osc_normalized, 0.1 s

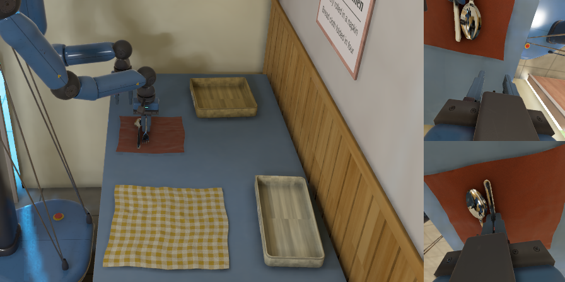R 481 47 20, 0 0 -100, 100 -2 0, 7. L 392 186 58, 0 -1 -100, -100 2 0, 43. Base. Camera 493 -1739 1201, 11 81 -57, 99 -10 6

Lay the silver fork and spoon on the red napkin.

[0.001, 0.000, -0.009, -0.004, 0.004, -0.001, 0.61, 0.000, 0.000, 0.000, 0.000, 0.000, 0.000, 0.10, 0.000, 0.000, 0.000]
